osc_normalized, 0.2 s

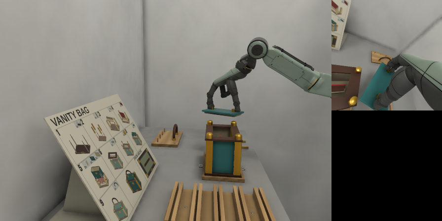R 574 -64 196, -1 -1 -100, 86 -51 0, 102, tips 19 -6 149, 32 114 150, 6 117 150, -14 51 67. Base. Camera 616 1001 373, 18 -97 -18, -98 -18 -1

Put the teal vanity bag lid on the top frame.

[-0.046, 0.072, 0.055, 0.007, 0.001, 0.233, -0.52, 0.000, 0.000, 0.000, 0.000, 0.000, 0.000, 0.000, 0.000, 0.000, 0.000, 0.000, 0.000, 0.000, 0.000, 0.000]
